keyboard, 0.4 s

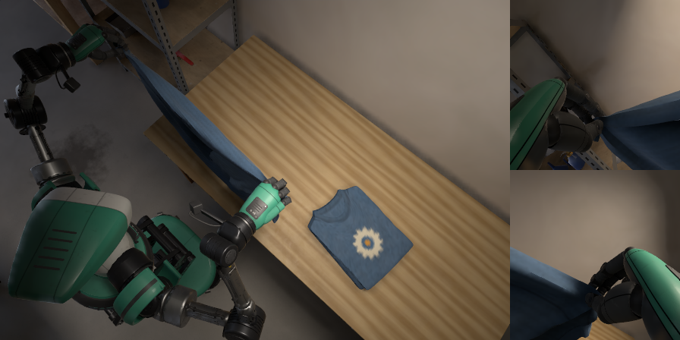R 47 743 190, 37 84 40, 56 -55 62, 0, tips 16 45 122, 20 59 126, 3 58 126, -12 51 121, -28 53 109. L -379 709 584, 37 84 39, -56 54 -63, 0, tips 16 -49 121, 22 -60 126, 4 -56 124, -13 -53 121, -28 -55 109. Base. Camera 2077, 0 95 31, 100 0 0

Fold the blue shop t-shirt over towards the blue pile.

R> a2 r12 s2 i1 l1 L> a2 r13 s2 i1 l1
